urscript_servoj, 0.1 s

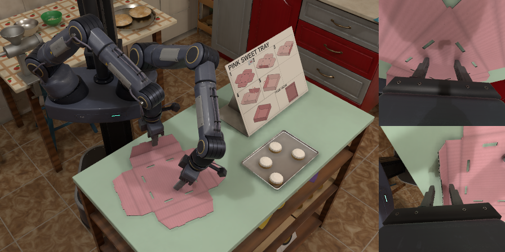R joints -61 69 -21 64 11 71 114, 385 213 67, -11 -4 -99, 93 35 -12, 34. L joints 29 54 21 62 -15 78 -123, 542 306 18, -19 -42 -89, 91 -41 0, 60. Torso joints 501. Base. Camera 1361 259 1064, -72 7 -69, 8 100 1
servoj([-1.0681, 1.2012, -0.3725, 1.1132, 0.1954, 1.2384, 1.9941]) # right
rq_move(176) # right
servoj([0.5114, 0.9505, 0.3603, 1.0799, -0.2649, 1.3608, -2.1449]) # left
rq_move(116) # left
set_torso([0.501])
set_base([0.000, 0.000, 0.0000])

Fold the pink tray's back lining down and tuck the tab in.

servoj([-1.1690, 1.0905, -0.4009, 1.3167, 0.1741, 1.0835, 2.0309]) # right
servoj([0.5140, 0.9589, 0.3565, 1.0883, -0.2685, 1.3465, -2.1443]) # left
set_base([0.000, 0.000, -0.0004])
